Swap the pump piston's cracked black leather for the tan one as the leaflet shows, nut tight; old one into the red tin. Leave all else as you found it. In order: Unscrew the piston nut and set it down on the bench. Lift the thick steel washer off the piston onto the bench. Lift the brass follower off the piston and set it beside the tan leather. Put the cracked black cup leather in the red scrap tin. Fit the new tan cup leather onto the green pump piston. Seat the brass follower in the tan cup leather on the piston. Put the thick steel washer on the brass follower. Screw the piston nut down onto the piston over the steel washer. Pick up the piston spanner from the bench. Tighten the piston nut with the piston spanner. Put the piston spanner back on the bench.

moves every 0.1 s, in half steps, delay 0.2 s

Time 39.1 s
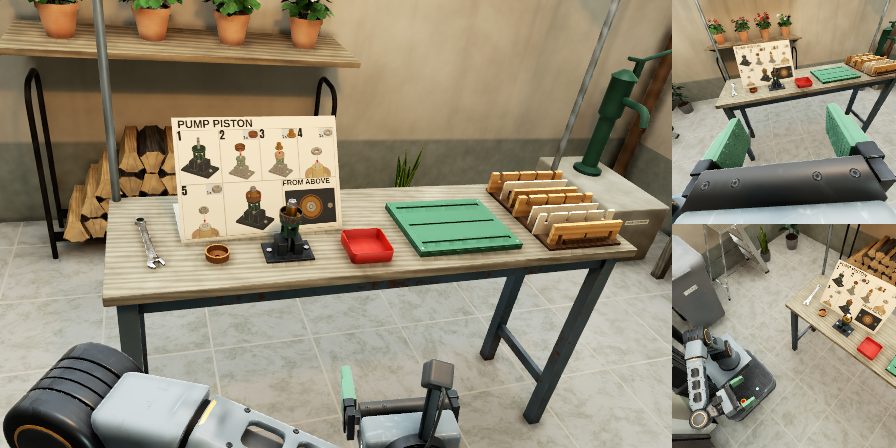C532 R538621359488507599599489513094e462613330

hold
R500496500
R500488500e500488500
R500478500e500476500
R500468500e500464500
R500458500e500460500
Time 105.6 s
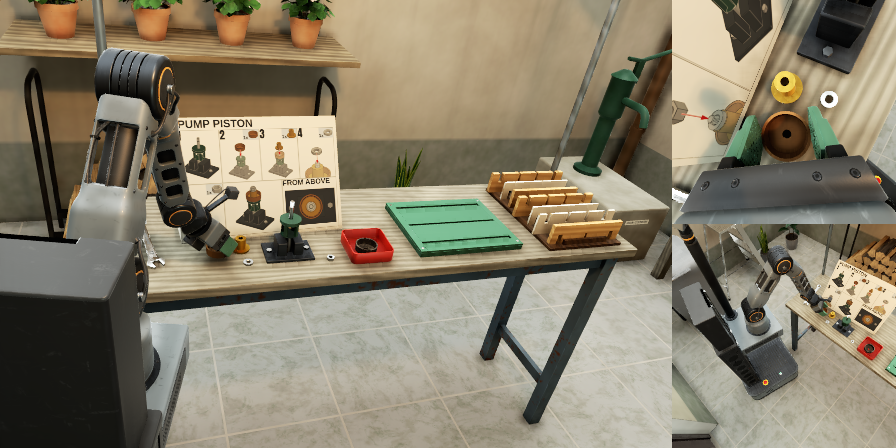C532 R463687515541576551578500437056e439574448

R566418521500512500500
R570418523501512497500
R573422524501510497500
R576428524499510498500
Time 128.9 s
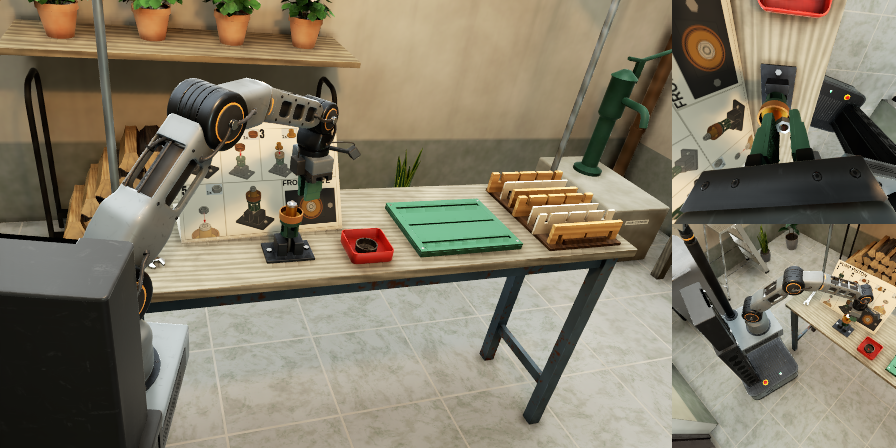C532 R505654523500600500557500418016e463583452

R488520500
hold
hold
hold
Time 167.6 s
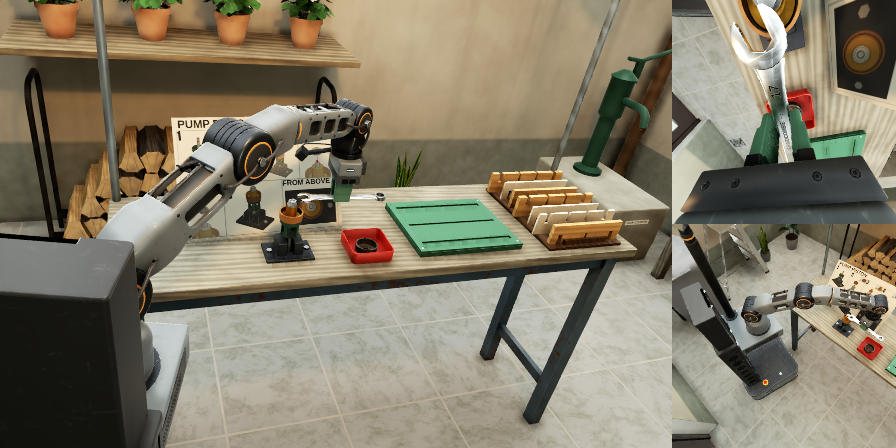C532 R528659530500600500480500598018e478608463

hold
hold
R491500497
R483498492502498499500
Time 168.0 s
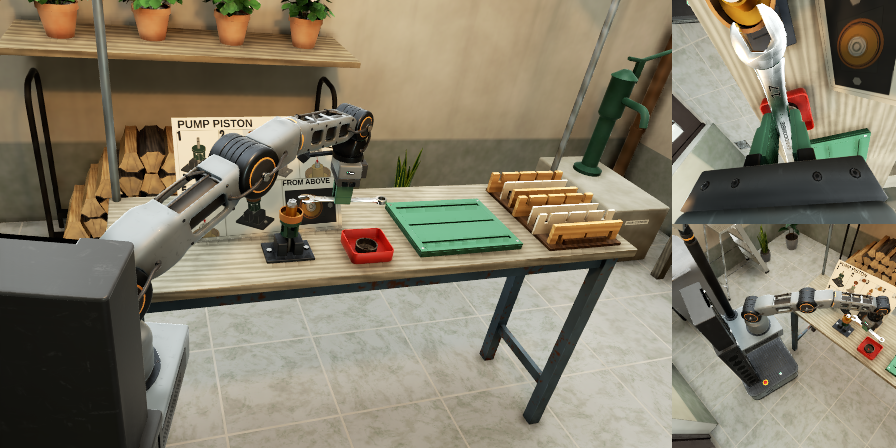C532 R529660532500600500483500599018e478611463

R476498489
R475498488500500500500
R475498488
R475498488
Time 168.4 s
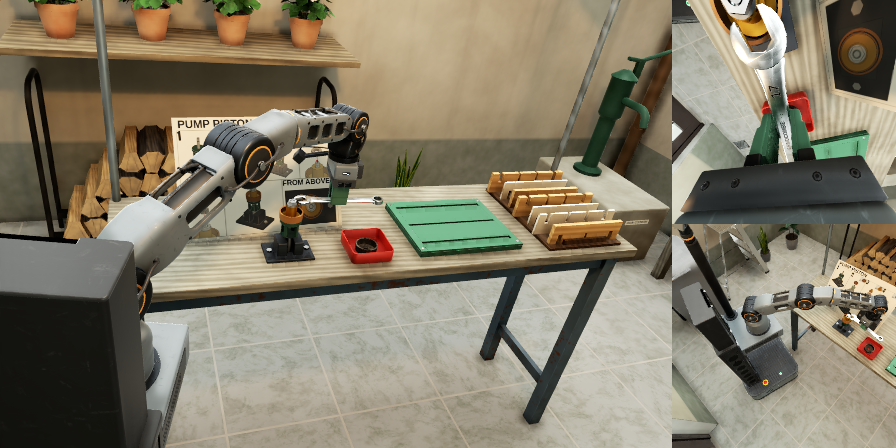C532 R526660530500600501482500598018e476604462

hold
R496500498
hold
hold
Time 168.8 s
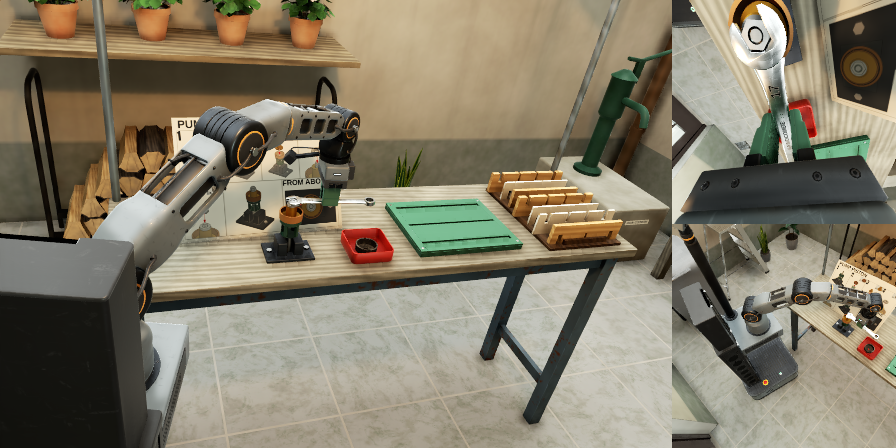C532 R521660528500600500482500598018e473598459

R501498487500516500500
R502498477500530500500
R501498473500536500500
R500498471500536500500
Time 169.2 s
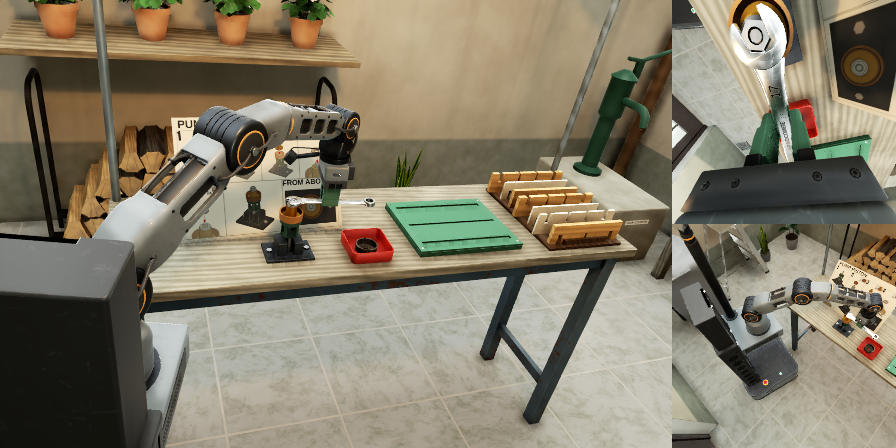C532 R522661527500600500489500599018e473596458

R497498471498538501500
R496498469498538501500
R494498468499538503500
R492498469499538503500
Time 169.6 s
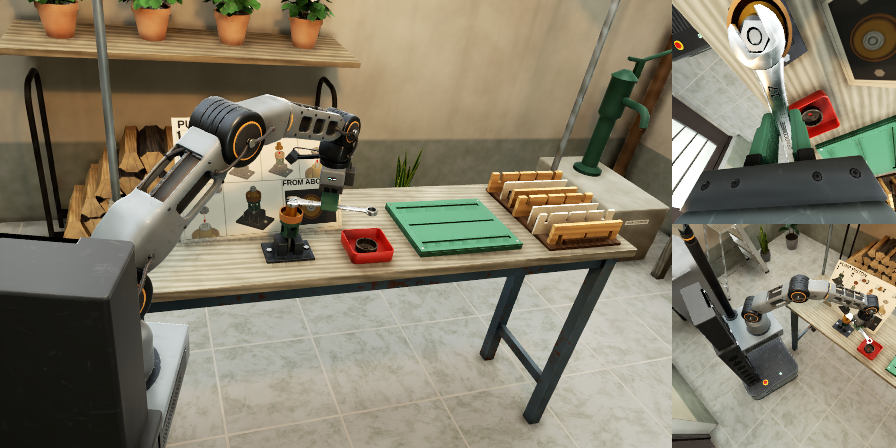C532 R522661522501600500514499599018e472591454

R489498469499540503500
R487498470498540501500
R485498469498540501500
R483498470499540503500
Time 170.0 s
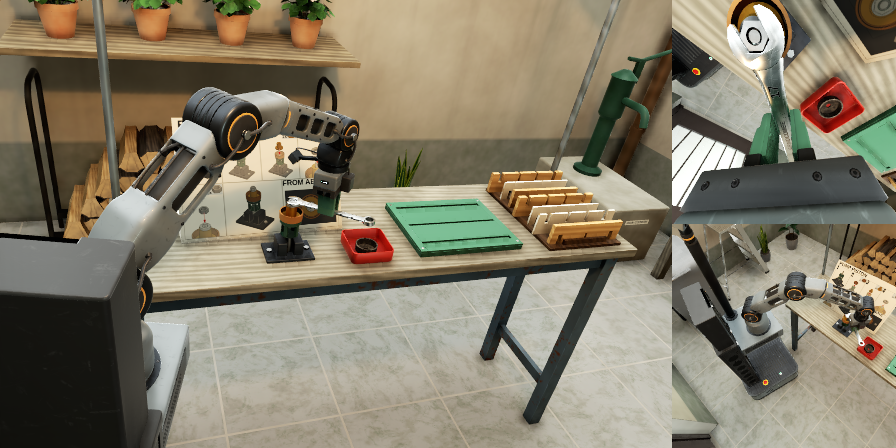C532 R521661516501600501539499592018e470586450

R481498472499540503500
R480498473498540504500
R477498472498542504500
R475498473498542504500
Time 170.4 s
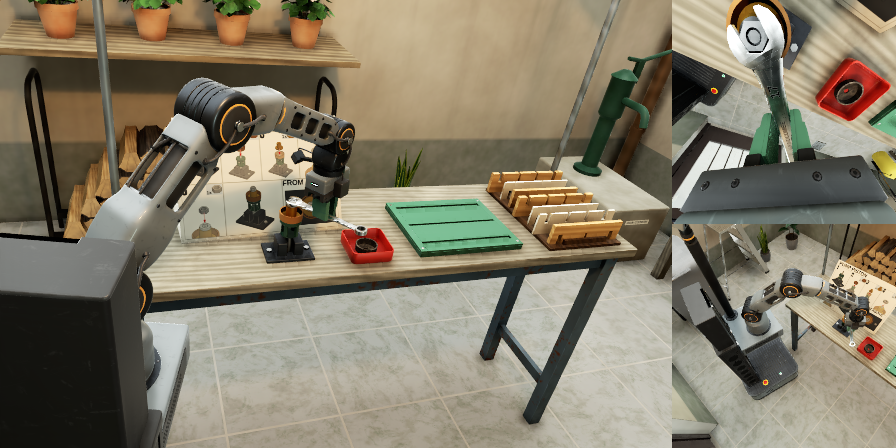C532 R518661511502600501561498579018e468582447

R474498474498542504500
R470498476498542504500
R469498478499544503500
R468498480499544503500
